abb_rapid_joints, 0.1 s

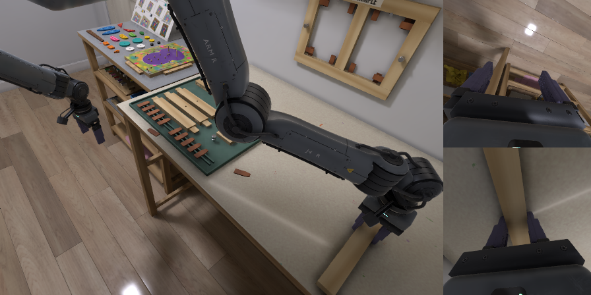R joints 5 18 71 64 -11 -83 -49, 202 -712 820, 0 0 -100, 20 98 0, 40. L joints -47 -9 12 97 -4 -49 -12, 61 269 694, 0 0 -100, 0 100 0, 94. Torso joints 570. Base. Camera -285 -567 1395, 61 38 -69, 58 -81 6
T_ROB_R: MoveAbsJ [5.1,18.4,70.6,64.1,-10.8,-83.2,-49.3], vmax, fine, tool0;
T_ROB_R: g_MoveTo 39.7;
T_ROB_L: MoveAbsJ [-46.8,-9.3,12.1,97.0,-3.9,-49.5,-12.0], vmax, fine, tool0;
T_ROB_L: g_MoveTo 94.0;
Set_torso [569.8];
Set_base [0.0,0.0,0.0];

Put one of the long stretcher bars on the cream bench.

T_ROB_R: MoveAbsJ [5.1,18.5,70.4,63.4,-10.7,-82.4,-49.3], vmax, fine, tool0;
T_ROB_R: g_MoveTo 27.9;
